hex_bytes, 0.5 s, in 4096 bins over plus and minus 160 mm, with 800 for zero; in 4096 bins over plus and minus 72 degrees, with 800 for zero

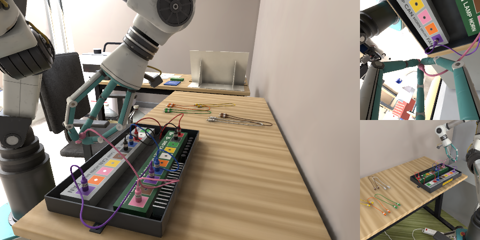R -194 189 391, -58 82 -3, 20 11 -97, 8, tips 0 -10 198, 9 3 198, -9 6 199. Base. Camera 346, 1 36 93, 100 -2 0

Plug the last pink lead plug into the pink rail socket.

8F064F84C7509A6C93F35800800800800800800800800800800800800
